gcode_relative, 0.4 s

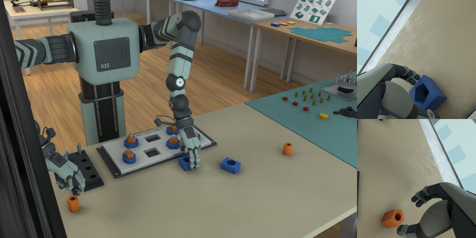R 587 -313 83, 0 0 -100, 75 66 0, 46, tips 12 10 105, 20 68 106, 5 68 105, -9 33 55. L 572 88 26, 0 0 -100, -100 4 0, 64, tips 13 -1 105, 20 -78 106, 5 -77 106, -8 -34 55. Base. Camera 1344 -406 698, -75 44 -49, 50 87 1

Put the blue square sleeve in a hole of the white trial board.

T1 G91 G1 X-0.1 Y0.8 Z-17.0 A0.6 B0.5 C0.1 S46.0
T2 G91 G1 X0.0 Y0.0 Z0.0 A0.0 B0.0 C0.0 S56.9
T2 M100 (thumb) -0.1 -4.3 0.0
T2 M100 (index) 0.0 3.2 0.0
T2 M100 (middle) 0.0 4.7 0.0
